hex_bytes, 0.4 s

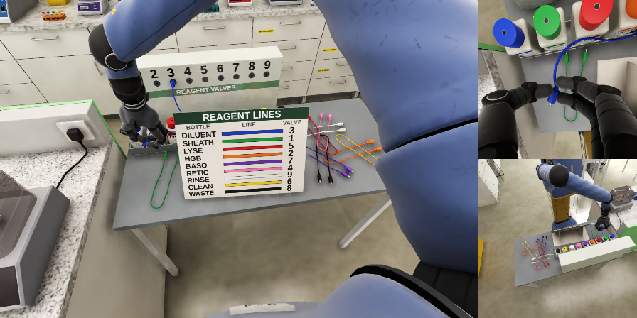R -312 569 551, -12 98 13, 99 13 -9, 3, tips 0 -18 159, 15 6 162, -15 9 162. Base. Camera 1508, 0 77 64, 100 0 0

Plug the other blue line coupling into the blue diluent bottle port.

A966935F5A39A46563FFF8008008008007F77F0800800800800800800
